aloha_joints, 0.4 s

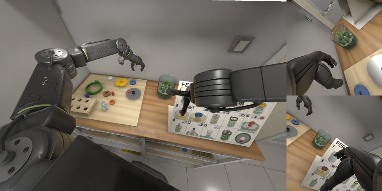R joints 135 23 -116 133 -100 68 -70, 402 -29 1106, 0 0 -100, 100 0 0, 81, tips 13 -10 103, 18 89 104, 3 90 105, -11 90 102, -24 88 86. L joints 96 53 -103 71 117 -51 -56, 636 305 1028, 19 12 -97, -48 88 1, 41, tips 12 -13 104, 20 -66 106, 6 -67 105, -8 -34 55, -18 -33 50. Torso joints 755. Base. Head 24 49. Camera 125 33 1422, 59 26 -76, 41 -91 0
[1.682, 0.917, -1.789, 1.243, 2.040, -0.887, -0.977, 0.51, 0.012, -0.013, 0.104, 0.020, -0.066, 0.106, 0.006, -0.067, 0.105, -0.008, -0.034, 0.055, -0.018, -0.033, 0.050, 2.359, 0.394, -2.028, 2.314, -1.751, 1.187, -1.217, 1.00, 0.013, -0.010, 0.103, 0.018, 0.089, 0.104, 0.003, 0.090, 0.105, -0.011, 0.090, 0.102, -0.024, 0.088, 0.086, 0.755, 0.000, 0.000, 0.000, 0.419, 0.860]

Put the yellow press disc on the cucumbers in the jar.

[1.605, 1.025, -1.784, 1.136, 2.071, -0.870, -0.849, 0.51, 0.012, -0.012, 0.105, 0.020, -0.066, 0.106, 0.006, -0.067, 0.105, -0.008, -0.034, 0.055, -0.018, -0.033, 0.050, 2.359, 0.394, -2.028, 2.314, -1.752, 1.187, -1.217, 1.00, 0.013, -0.010, 0.103, 0.018, 0.089, 0.104, 0.003, 0.090, 0.105, -0.011, 0.090, 0.102, -0.024, 0.088, 0.086, 0.755, 0.000, 0.000, 0.000, 0.420, 0.860]
